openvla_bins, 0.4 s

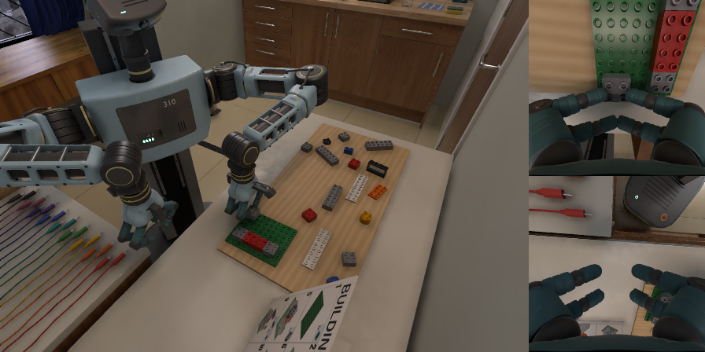R -260 137 692, 2 72 69, 46 -62 64, 32, tips 19 -24 109, 19 24 109, -19 24 109, -19 -24 109. L -51 97 826, 2 72 70, -51 61 -61, 20, tips 19 17 109, 19 -19 109, -19 -6 105, -19 7 104. Base. Camera 1451, -2 -72 -69

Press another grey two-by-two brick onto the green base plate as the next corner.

128 128 128 128 128 128 74 128 128 128 128 128 128 128 128 128 128 128 128 128 134 134 129 128 128 11 128 128 128 128 128 128 128 128 128 128 128 128 128 128 128
